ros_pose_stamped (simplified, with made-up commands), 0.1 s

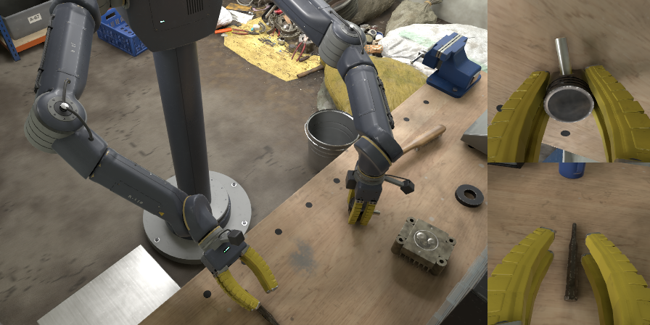R 862 -196 929, 89 25 -37, 27 -96 0, 36. L 780 146 898, 0 0 -100, 79 -61 0, 39. Camera 1182 -435 1824, -57 34 -75, 51 86 0
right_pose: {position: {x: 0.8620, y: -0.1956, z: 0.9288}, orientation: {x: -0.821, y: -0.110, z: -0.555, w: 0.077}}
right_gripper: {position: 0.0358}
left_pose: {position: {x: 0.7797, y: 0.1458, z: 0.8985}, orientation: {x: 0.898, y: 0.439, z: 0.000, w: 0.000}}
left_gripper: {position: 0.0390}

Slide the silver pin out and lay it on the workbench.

right_pose: {position: {x: 0.8475, y: -0.1789, z: 0.9348}, orientation: {x: -0.812, y: -0.145, z: -0.556, w: 0.101}}
right_gripper: {position: 0.0348}
left_pose: {position: {x: 0.7801, y: 0.1444, z: 0.8995}, orientation: {x: 0.965, y: 0.264, z: 0.000, w: 0.000}}
left_gripper: {position: 0.0296}
